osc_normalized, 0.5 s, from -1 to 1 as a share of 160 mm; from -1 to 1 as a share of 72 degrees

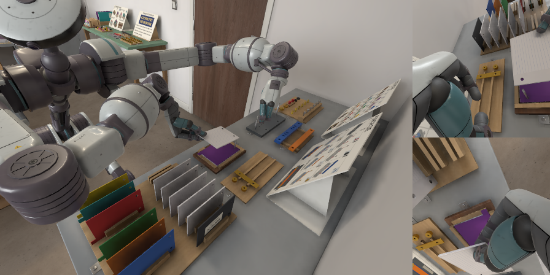R 563 283 111, 88 42 -22, -24 1 -97, 0, tips 21 48 152, 25 65 155, 9 56 79. L 713 488 161, 0 0 -100, -38 93 0, 12, tips 24 -35 133, 26 -81 135, 8 -54 93. Base. Camera 948 -196 584, -47 63 -62, 77 64 6

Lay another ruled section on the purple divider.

[0.006, 0.038, -0.033, 0.007, -0.013, -0.003, 0.99, 0.000, 0.000, 0.000, 0.000, 0.000, 0.000, 0.000, 0.000, 0.000, 0.000, 0.000, 0.000, 0.000, 0.000, 0.000, 0.80, 0.000, 0.000, 0.000, 0.000, 0.000, 0.000, 0.000, 0.000, 0.000, 0.000, 0.000, 0.000]
